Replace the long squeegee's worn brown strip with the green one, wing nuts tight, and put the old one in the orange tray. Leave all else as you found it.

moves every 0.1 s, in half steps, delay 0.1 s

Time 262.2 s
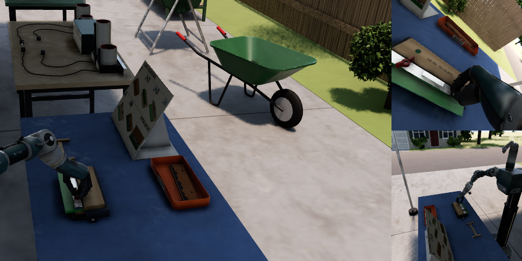C526 R425738608500600500596500527002t516539624i524553625m505559625r487554621l473553609e366675525

R497498505500524500500
hold
R495498505498502500500
hold
hold
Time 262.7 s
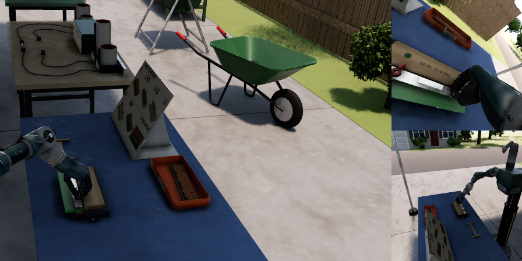C526 R425738608500600500599500513002t516539624i524553625m505559625r487554621l473553609e367680528

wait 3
Rt501525489i496485493
Rt500512496i498493497m500495498r501497499
Rt500499500i501500500m500501500r500501500
Ri501501500l500501500
Rt500499500i501501500m500502500r500502500l500502500
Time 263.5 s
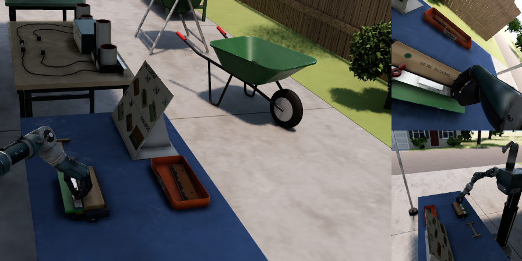C526 R425738608500600500599500513005t516538624i524554625m505560625r488555621l473553609e367680528

R496498503t500498500i500502500m500502500r500502500l500503500
R496496503t500497500i501503500m500503500r500503500l500504500
Rt500490500i500512500m500508500r500509500l500509500
R498496500t499490501i499512500m500508500r500509500l499513500
Ri498509500m500504500r500510500
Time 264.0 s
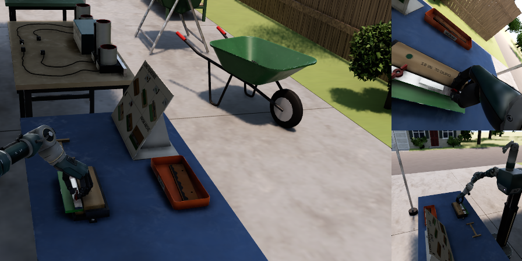C526 R425738608500600499599500513018t516531624i524562626m505567625r487561621l473561609e368680529

Rt499496500i497503500l500508500
Rr500503500l501503500
hold
R498496502
R498480500500496500500
R496464501500492500500
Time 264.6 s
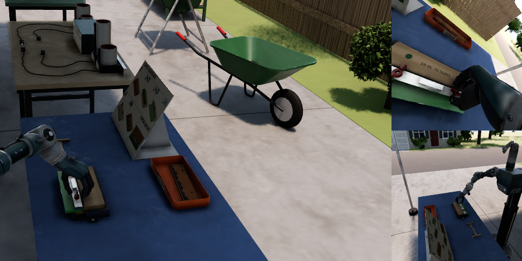C526 R425737608500600499599500513028t515526624i521568626m505569625r487569621l473571609e368680529

R498466500500480498500
R498478500500468498500t500497500i500503500m499502500r500503500l500503500
R498488498500462500500t500494500i500506500m499506500r500506500l500506500
R498492498500462500500
R498494498500462500500
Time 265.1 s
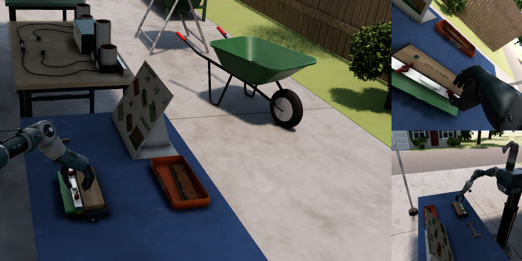C526 R425731608500600499594500533033t515523624i521571626m504571625r487571621l473573609e367672524

R498496498500462500500
R498496498500462500500
R498496498500462500500
R498496498500462500500
R498498498500462500500
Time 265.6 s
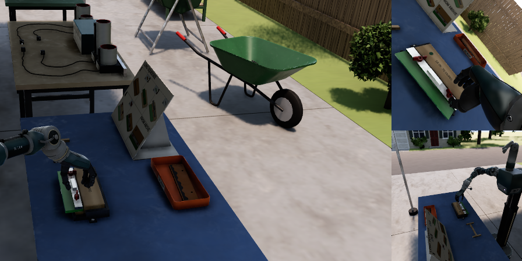C526 R425730607500600499577500564040t515520624i521574626m504575625r487575621l473576609e366665521

R498498498500462500500
R498498498500462500500
R498498498500462500500
R498498500500462500500
R498498500500462500500
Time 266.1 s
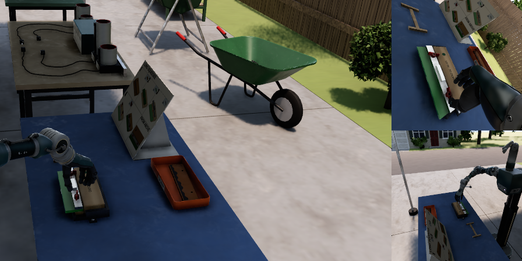C526 R425730606500600499550501587040t515520624i521574626m504575625r487575621l473576609e366663521

R498498498500460500500
R498498498500460500500
R498498498500462500500
R496500501500462500500
R496500499500462500500
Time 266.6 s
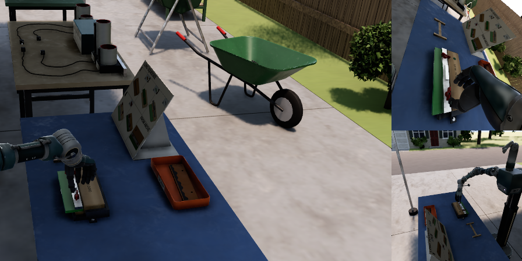C526 R425730606500600500516500599040t515520624i521574626m504575625r487575621l473576609e369666523

R498500498500462500500
R500498498498462500500
R498498500498462500500
R498500498500462500500
R498500498500462500500e522510520
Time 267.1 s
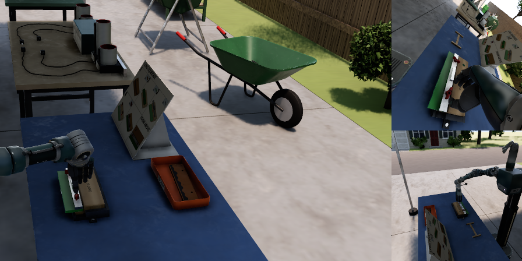C526 R425730605500600500481500598040t515520624i521574626m504575625r487575621l473576609e373671528

R498500498498462500500
R498498498498462500500
R496500499500462500500
R498498498500462500500
R498498498498462500500
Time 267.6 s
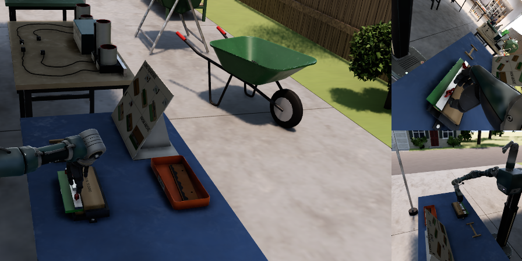C526 R425730604500600500448500585040t515520624i521574626m504575625r487575621l473576609e379674534

R498498500498462500500
R496500499498462500500
R498500498500462498500
R498500498500462498500
R498500498500462500500
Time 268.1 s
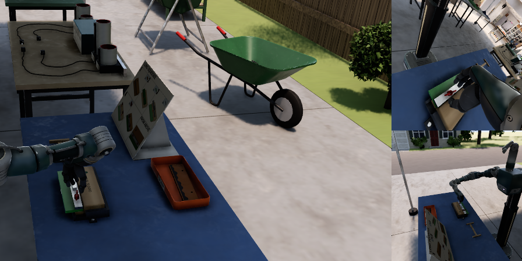C526 R425730604501600500421500561040t515520624i521574626m504575625r487575621l473576609e384676540

R496500499498462500500
R498498500498462500500
R498498500498462500500e519494523
R498498498500462500500e522482518
R498498498500466500500e521474512
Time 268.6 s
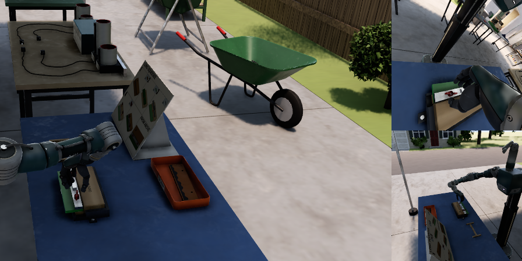C526 R425730603500600500405500530040t515520624i521574626m504575625r487575621l473576609e389677547

R498500498500478500500
hold
hold
R496498503
R496500503t500503500i500496500m500497500r500497500l500498500
R496516503t500505500i500494500m500495500r500495500l500496500
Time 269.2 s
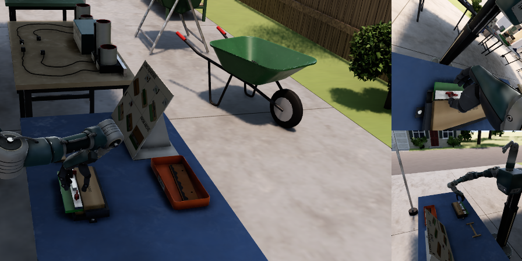C526 R425730602500600500401500514040t515520624i521574626m504575625r487575621l473576609e392674548

R496532501498500500500m500495500
R494532501m500499500r500497500l500496500
R496522503t501511498i500494498m501497499r500494500l500493500
R498512502t500503500i500494500m500495500r500496500l500496500
Rt500502500m500495500r500495500l500495500
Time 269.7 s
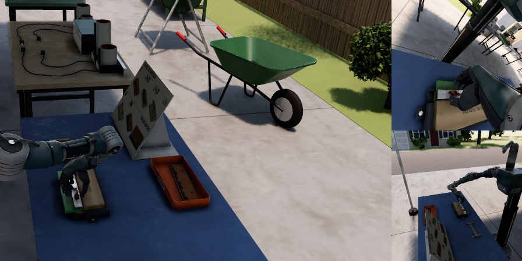C526 R425736603500600500401500514028t515526624i521567625m504570625r487569621l472570609e392676550

R496502501t499500501m500496500r500495500l500495500
Rt500502501i500495500m500495500r500495500l500495500
R496502501i500494500m500495500r500495500l500494500
Rt500504500i500494500m500495500r500495500l500494500
R498502500t500505500i500494500m500495500r500495500l500494500
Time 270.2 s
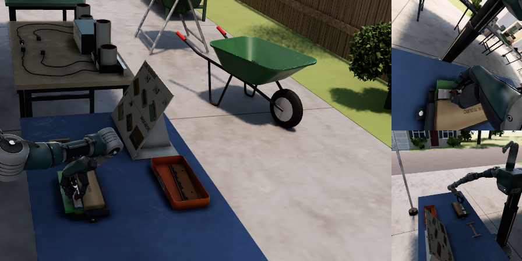C526 R424738603500600500401500514015t515530625i521559626m504562625r487561622l472562609e391677550

Rt500505500i500494500m500495500r500495500l500494500
Rt500503500i500494500m500498500r500500499l500495500
Rt501511496i499494497m500497498r501497499
Rt502522491i499490495m501494497r501496499
Rt503529486i499487492m501491495r501496499
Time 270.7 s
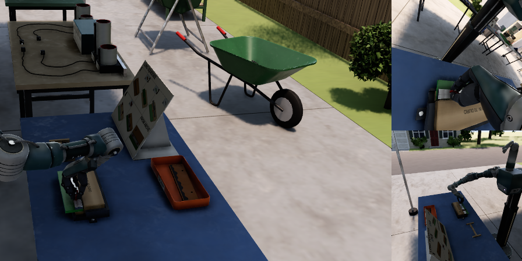C526 R424738603500600500401500513005t515535625i521551626m504559626r487558622l472554610e391677550

Rt503527488r500496498
Ri498485493m500489496r500496498l500499500
Rm500490496
Rt502527488r500497499
Rt502528487m501489495l501498500
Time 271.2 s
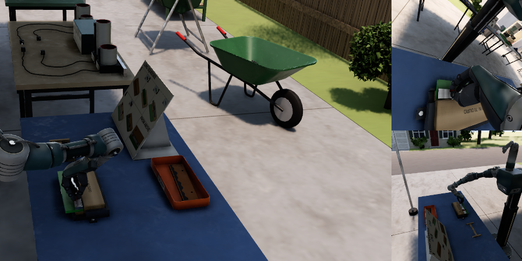C526 R424738603500600500401500513000t516538623i526549624m503557625r488555621l472553610e391677550

hold
R497498505500506498500t504523490m501487495
R495498505500522498500t504520490i495493497m501489496
R493498505500534500500t503521490
R495500505502538500500i495492496
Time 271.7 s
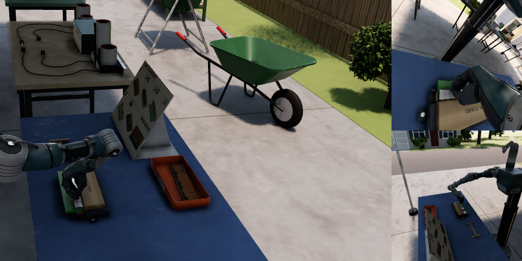C526 R424738602500600499402500520000t515544622i525546623m503558626r488553620l473551610e391677549

R495500507502538500500i496489495
R496498509500538498500t505522489i497488494m501488495r500499500
R496498511502538498500t506522489i498487494l500499500
R496498513502538500500i500487494m502488494
R496498511502536500500
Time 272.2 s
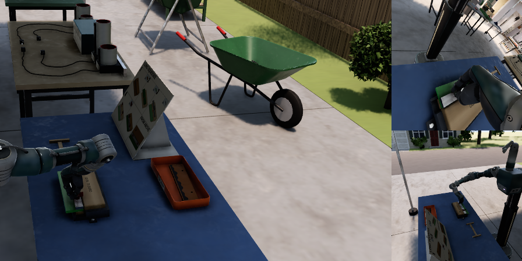C526 R423738602500600499415501552000t511545622i521546623m503558626r488553620l473551610e386676542

R496498509502534500500r500499500l500499500
R496498509502536498500
R496498511502538498500m500488495
R498498511502538500500r501497499
R498498511502538500500
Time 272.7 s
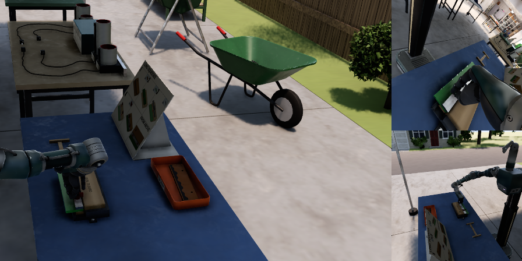C526 R422738602500600499436500577000t511544622i520543623m505558626r487553621l473549610e380675536

R498498511500538500500t508523489
R498498511500538500500
R500498510500538498500
R500498510500540498500
R502498510502540500500
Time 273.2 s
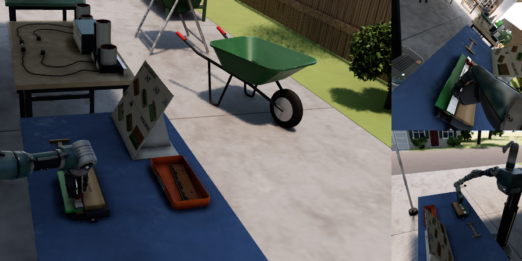C526 R421738604499600500465500594000t510544622i520542622m505558626r487554621l473549610e375672530

R502498510502540500500t508524488
R502498510500540498500
R504498509500540498500
R504498509500540500500r501493497
R505500507500540500500
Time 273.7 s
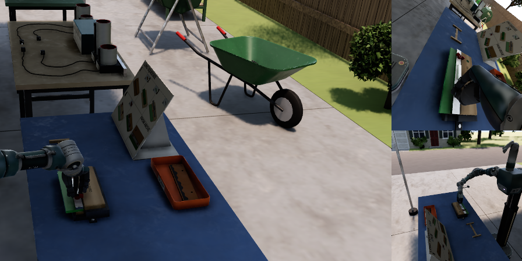C526 R421738605500600500500500600000t510543622i520541621m505558626r487556622l473549610e370668525

R505500507500540498500
R505500507500540498500
R507500505500536498500
R505498503500528500500
R504498501500520500500t511527488m499489495
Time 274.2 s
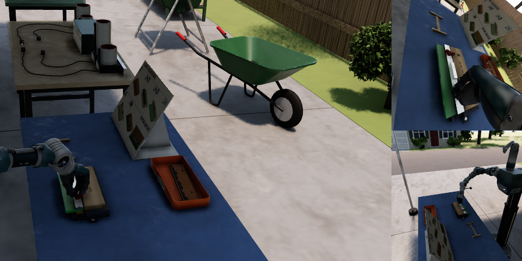C526 R421738606500600500532500595000t508541622i520539621m505558626r487559623l473549610e367664522

R504498501500516498500
R504498501500516498500
R504500499500516498500t513528487m500489495r501490495
R504500499500516498500
R504500499498516498500
